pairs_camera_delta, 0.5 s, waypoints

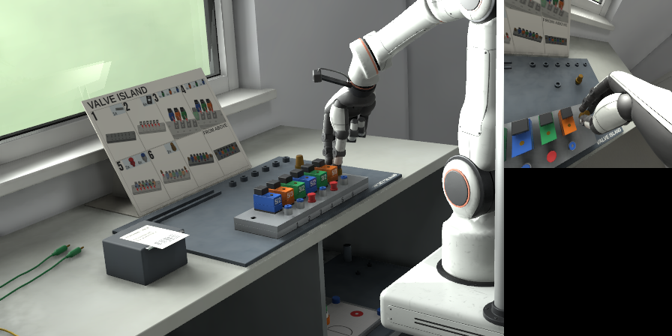R 199 -23 2005, -8 98 19, -15 -20 97, 7, tips 21 49 177, 34 74 177, 9 82 178, -15 61 79, -31 59 72. Base. Camera 656, -8 -95 -29

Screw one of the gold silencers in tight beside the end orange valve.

position x=+0 y=+1 z=+1 rotation rx=-2.4 ry=+28.5 rz=+4.6 grip=-7 thumb thumb_x=+1 thumb_y=+16 thumb_z=-4 index index_x=-1 index_y=-3 index_z=-1 middle middle_x=-1 middle_y=-9 middle_z=-3 ring ring_x=+0 ring_y=+1 ring_z=-1 little little_x=+1 little_y=-1 little_z=+0 | base forward=+0 left=+0 turn_left=+0.0
